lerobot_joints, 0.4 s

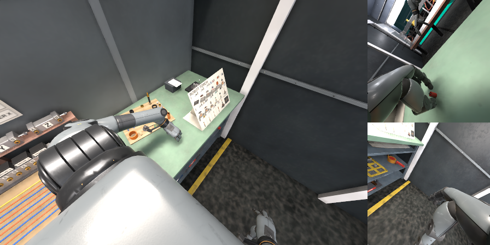R joints -47 16 -28 122 -22 -39 30, 293 -197 834, 1 1 -100, 100 0 1, 96, tips 17 -13 122, 29 106 123, 6 107 125, -18 107 121. L joints -8 60 -18 93 103 -53 -104, 412 372 823, 26 -4 -96, -9 99 -7, 11, tips 17 -27 123, 25 -65 125, 6 -44 75, -13 -40 67. Torso joints 799. Base. Head 40 52. Camera 108 49 1548, 48 40 -78, 64 -77 0
{"right_j1.pos": -46.6, "right_j2.pos": 16.3, "right_j3.pos": -27.5, "right_j4.pos": 121.9, "right_j5.pos": -22.0, "right_j6.pos": -38.8, "right_j7.pos": 29.8, "right_grip.pos": 100, "right_thumb_x.pos": 16.8, "right_thumb_y.pos": -12.8, "right_thumb_z.pos": 121.9, "right_index_x.pos": 29.1, "right_index_y.pos": 106.0, "right_index_z.pos": 123.5, "right_middle_x.pos": 5.6, "right_middle_y.pos": 107.0, "right_middle_z.pos": 124.6, "right_ring_x.pos": -18.0, "right_ring_y.pos": 106.8, "right_ring_z.pos": 121.1, "left_j1.pos": -7.9, "left_j2.pos": 59.8, "left_j3.pos": -17.6, "left_j4.pos": 92.7, "left_j5.pos": 103.1, "left_j6.pos": -53.1, "left_j7.pos": -103.8, "left_grip.pos": 11, "left_thumb_x.pos": 16.9, "left_thumb_y.pos": -27.4, "left_thumb_z.pos": 123.1, "left_index_x.pos": 25.2, "left_index_y.pos": -65.2, "left_index_z.pos": 124.9, "left_middle_x.pos": 5.6, "left_middle_y.pos": -44.0, "left_middle_z.pos": 74.9, "left_ring_x.pos": -13.1, "left_ring_y.pos": -40.3, "left_ring_z.pos": 66.8, "t1.pos": 799.2, "forward.pos": 0.0, "left.pos": 0.0, "turn_left.pos": 0.0, "pan.pos": 40.0, "tilt.pos": 51.6}

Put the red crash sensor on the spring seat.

{"right_j1.pos": -46.6, "right_j2.pos": 16.3, "right_j3.pos": -27.5, "right_j4.pos": 121.9, "right_j5.pos": -22.0, "right_j6.pos": -38.8, "right_j7.pos": 29.8, "right_grip.pos": 100, "right_thumb_x.pos": 16.8, "right_thumb_y.pos": -12.7, "right_thumb_z.pos": 121.9, "right_index_x.pos": 29.1, "right_index_y.pos": 105.9, "right_index_z.pos": 123.5, "right_middle_x.pos": 5.6, "right_middle_y.pos": 107.0, "right_middle_z.pos": 124.6, "right_ring_x.pos": -18.0, "right_ring_y.pos": 106.8, "right_ring_z.pos": 121.1, "left_j1.pos": -7.9, "left_j2.pos": 59.9, "left_j3.pos": -17.4, "left_j4.pos": 92.6, "left_j5.pos": 103.3, "left_j6.pos": -53.3, "left_j7.pos": -104.0, "left_grip.pos": 2, "left_thumb_x.pos": 17.0, "left_thumb_y.pos": -33.1, "left_thumb_z.pos": 124.2, "left_index_x.pos": 24.8, "left_index_y.pos": -56.7, "left_index_z.pos": 125.1, "left_middle_x.pos": 5.6, "left_middle_y.pos": -44.0, "left_middle_z.pos": 75.7, "left_ring_x.pos": -13.1, "left_ring_y.pos": -40.3, "left_ring_z.pos": 67.6, "t1.pos": 799.2, "forward.pos": -0.2, "left.pos": 0.0, "turn_left.pos": 0.0, "pan.pos": 40.0, "tilt.pos": 51.6}
